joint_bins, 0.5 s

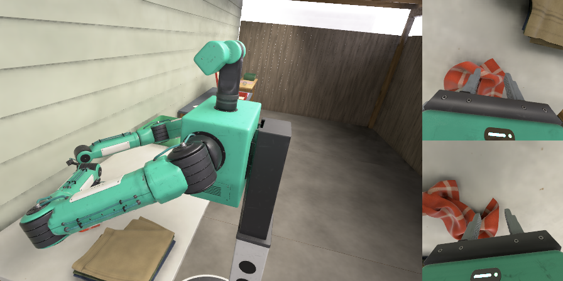R joints 64 8 -80 60 65 -82 -135, 680 -17 77, 0 0 -100, 11 -99 0, 50. L joints 63 27 -88 92 66 -81 72, 561 85 74, -1 0 -100, -9 100 0, 50. Torso joints 757. Base. Camera -101 789 845, 22 -89 -40, -95 -28 10

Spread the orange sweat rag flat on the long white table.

127 127 128 125 127 130 127 107 126 128 127 128 125 130 129 108 128 128 128 128
